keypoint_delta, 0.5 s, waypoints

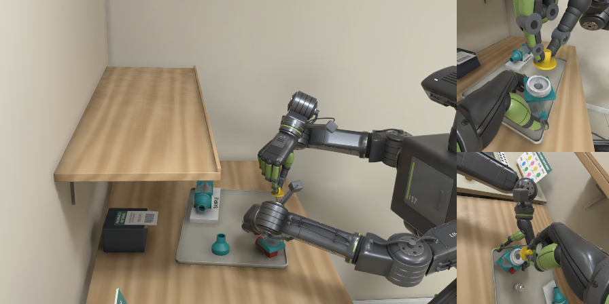R 152 565 1179, -2 100 -1, -64 -2 -77, 1, tips 13 35 124, 20 57 126, 6 45 63, -10 43 56, -22 42 51. L 147 686 1173, 44 76 48, 67 8 -74, 88, tips 17 5 124, 21 -100 126, 4 -96 125, -13 -94 122, -28 -94 107. Base. Camera 1597, 2 37 93, 100 -4 0

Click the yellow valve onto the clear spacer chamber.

R500500500497500496503500503t505508498i497492497m500500500r500500500l501499501 L520508476485471589440481514t499499500i500503500m500500500r500497499l500497499 B500500500
